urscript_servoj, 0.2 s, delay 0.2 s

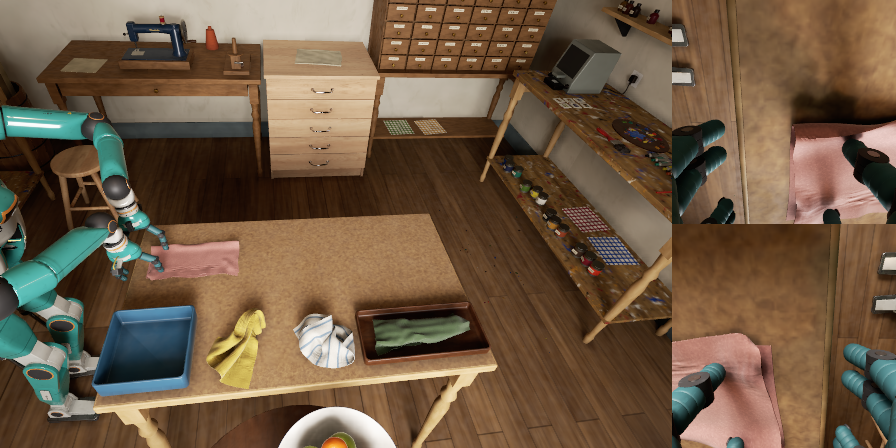R joints 78 40 -79 97 -109 69 75, 470 -48 13, 15 14 -98, -99 0 -16, 93, tips 0 -56 146, 12 55 147, -12 54 147. L joints 73 39 -72 97 -113 73 74, 470 45 14, 16 -15 -98, 99 1 16, 93, tips 0 56 146, 12 -54 147, -12 -54 147. Torso joints 484. Base. Camera 896 -891 1000, 14 71 -69, 99 -13 7
servoj([1.3640, 0.7025, -1.3778, 1.6893, -1.9020, 1.2012, 1.3026]) # right
rq_move(67) # right
set_thumb([0.000, -0.056, 0.146]) # right
set_index([0.012, 0.055, 0.147]) # right
set_middle([-0.012, 0.054, 0.147]) # right
servoj([1.2750, 0.6812, -1.2566, 1.6961, -1.9682, 1.2797, 1.2840]) # left
rq_move(67) # left
set_thumb([0.000, 0.056, 0.146]) # left
set_index([0.012, -0.054, 0.147]) # left
set_middle([-0.012, -0.054, 0.147]) # left
set_torso([0.484])
set_base([0.000, 0.000, 0.0000])

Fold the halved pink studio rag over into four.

servoj([1.3537, 0.6948, -1.3836, 1.6773, -1.9135, 1.1907, 1.2997]) # right
rq_move(64) # right
set_thumb([0.000, -0.057, 0.146]) # right
set_index([0.012, 0.056, 0.147]) # right
set_middle([-0.012, 0.055, 0.147]) # right
servoj([1.2646, 0.6738, -1.2643, 1.6842, -1.9834, 1.2665, 1.2813]) # left
rq_move(64) # left
set_index([0.012, -0.055, 0.147]) # left
